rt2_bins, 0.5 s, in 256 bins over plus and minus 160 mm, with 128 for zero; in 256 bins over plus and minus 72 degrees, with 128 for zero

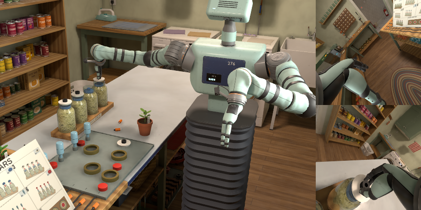R -155 -762 204, 0 -1 -100, -90 -43 0, 17, tips 13 25 104, 18 55 105, 3 54 105. L 554 109 323, 0 0 -100, -100 0 0, 81, tips 13 10 103, 18 -89 104, 3 -90 105. Base. Camera 1678 261 901, -87 -31 -39, -34 94 2

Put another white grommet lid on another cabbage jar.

0 128 127 121 128 128 128 209 127 120 130 129 135 130 128 129 129 128 128 128 128 128 128 0 128 128 128 128 128 128 128 128 128 128 128 128
